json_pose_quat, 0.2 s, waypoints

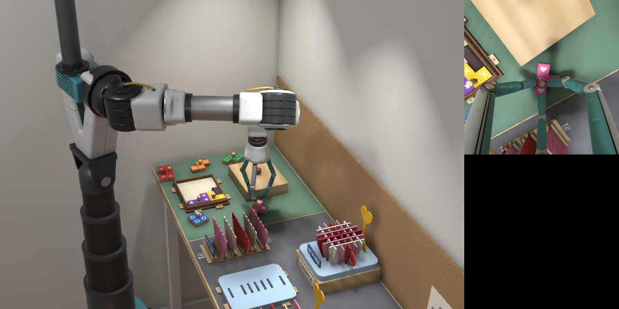R 470 -196 60, 0 0 -100, 18 -98 0, 23, tips 0 -18 200, 16 9 199, -15 9 199. Base. Camera -688 -1647 1375, 50 69 -53, 81 -59 0
{"arm": {"position": [0.470, -0.196, 0.060], "rotation": [0.001, -0.996, -0.089, -0.001], "gripper": 0.023, "thumb": [0.000, -0.018, 0.200], "index": [0.016, 0.009, 0.199], "middle": [-0.015, 0.009, 0.199]}, "base": [0.000, 0.000, 0.000]}

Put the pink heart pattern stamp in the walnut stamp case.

{"arm": {"position": [0.469, -0.196, 0.045], "gripper": 0.021, "thumb": [0.000, -0.016, 0.200], "index": [0.014, 0.008, 0.199]}}
